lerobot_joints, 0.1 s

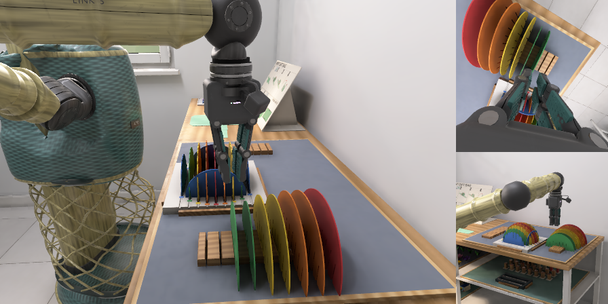R joints 144 62 42 101 -67 -88 92, 684 -467 163, 0 1 -100, -90 -44 0, 13. Torso joints 467. Camera 781 -879 364, -22 90 -38, 97 24 -1
{"j1.pos": 144.1, "j2.pos": 62.2, "j3.pos": 42.4, "j4.pos": 101.3, "j5.pos": -67.3, "j6.pos": -88.4, "j7.pos": 92.5, "grip.pos": 12, "t1.pos": 466.6}

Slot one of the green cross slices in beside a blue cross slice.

{"j1.pos": 142.7, "j2.pos": 62.7, "j3.pos": 41.1, "j4.pos": 99.4, "j5.pos": -69.1, "j6.pos": -87.1, "j7.pos": 98.0, "grip.pos": 12, "t1.pos": 466.7}
